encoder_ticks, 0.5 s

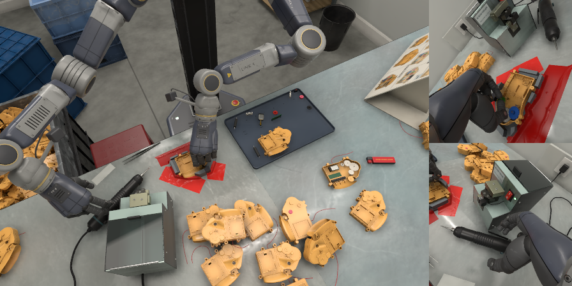R joints 49 68 -36 38 68 -93 -47, 562 -435 82, -23 20 -95, 85 51 -10, 60, tips 15 10 124, 23 84 125, 6 85 125, -10 40 66, -21 39 60. L joints -1 66 -86 78 29 -66 62, 510 -144 29, 8 -3 -100, -90 42 -9, 0, tips 17 -37 106, 19 -54 108, 7 -43 69, -10 -41 60, -21 -40 55. Torso joints 489. Base. Camera 883 -178 738, -50 11 -86, 28 96 -4
2600,2822,1640,2481,2819,987,1508,60,15,10,124,23,84,125,6,85,125,-10,40,66,-21,39,60,2033,2798,1067,2936,2376,1301,2759,0,17,-37,106,19,-54,108,7,-43,69,-10,-41,60,-21,-40,55,489,0,0,2048

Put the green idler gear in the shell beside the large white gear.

2600,2822,1640,2480,2819,987,1507,60,15,10,124,24,85,125,6,85,125,-10,40,66,-21,40,59,2031,2790,1063,2928,2368,1309,2761,0,18,-38,105,19,-53,107,7,-43,69,-10,-41,60,-21,-40,55,489,0,0,2048
